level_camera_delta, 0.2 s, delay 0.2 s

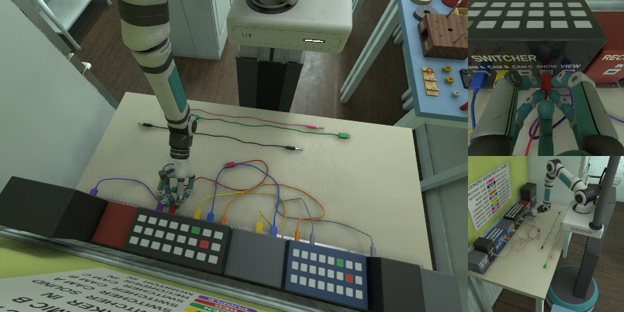R -240 677 152, -19 58 -79, -47 65 59, 25, tips 0 -28 146, 27 -9 147, 7 10 147, 12 -17 93, -10 -4 146. Base. Camera 735, -6 91 41, 100 7 0

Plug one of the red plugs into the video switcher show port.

R501502500499499500499t500500500i500500499m499498500r500500500l499500501
